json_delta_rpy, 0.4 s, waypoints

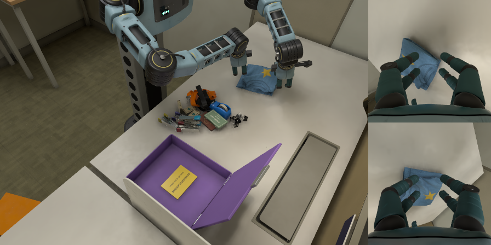R 391 123 847, -10 50 -86, -60 65 45, 39, tips 19 -28 131, 19 28 131, -19 28 131, -19 -28 131. L 568 163 849, -10 44 -89, 60 -69 -41, 39, tips 19 28 131, 19 -28 131, -19 -28 131, -19 28 131. Base. Camera 818 -724 1563, -43 48 -77, 75 66 0

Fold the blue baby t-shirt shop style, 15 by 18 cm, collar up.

{"right": {"position": {"x": -3.2, "y": 3.4, "z": 15.2}, "rotation": {"roll": -6.8, "pitch": -11.7, "yaw": 15.9}, "grip": 0.36, "thumb": {"thumb_x": 0.0, "thumb_y": -0.1, "thumb_z": 0.0}, "index": {"index_x": 0.0, "index_y": 0.2, "index_z": 0.0}, "middle": {"middle_x": 0.0, "middle_y": 0.2, "middle_z": 0.0}, "ring": {"ring_x": 0.0, "ring_y": -0.2, "ring_z": 0.0}}, "left": {"position": {"x": 5.1, "y": 9.0, "z": 14.3}, "rotation": {"roll": -6.9, "pitch": -6.4, "yaw": 16.7}, "thumb": {"thumb_x": 0.0, "thumb_y": 0.1, "thumb_z": 0.0}, "index": {"index_x": 0.0, "index_y": 0.1, "index_z": 0.0}, "middle": {"middle_x": 0.0, "middle_y": -0.2, "middle_z": 0.0}, "ring": {"ring_x": 0.0, "ring_y": 0.2, "ring_z": 0.0}}, "base": {"forward": 0.0, "left": 0.1, "turn_left": 0.0}}
